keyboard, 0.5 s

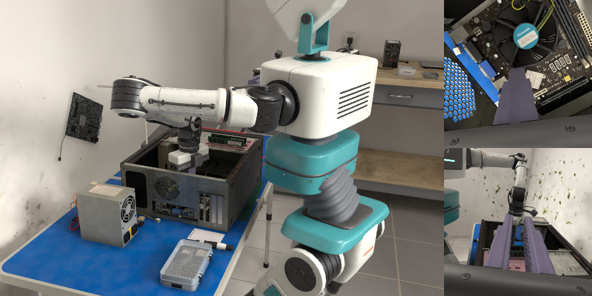R 125 385 1602, -50 0 -87, -87 0 50, 16. L -95 671 1235, 0 100 0, 69 0 72, 0. Base. Camera 739, 0 38 93, 100 -1 0

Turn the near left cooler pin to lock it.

L> a4 s1 e40
